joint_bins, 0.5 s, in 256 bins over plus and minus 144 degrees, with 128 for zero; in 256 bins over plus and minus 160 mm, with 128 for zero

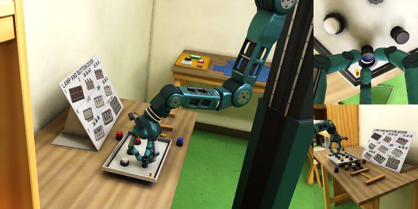R joints -1 8 92 -9 -60 -166, 493 -5 71, 0 0 -100, -98 19 0, 26, tips 0 -18 152, 20 11 152, -20 11 152. Torso joints 843. Base. Camera 861 838 696, -38 -82 -42, -92 38 9

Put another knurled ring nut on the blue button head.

128 128 124 128 131 129 20 128 125 129 130 129 129 125 129 130 128 128 128 128
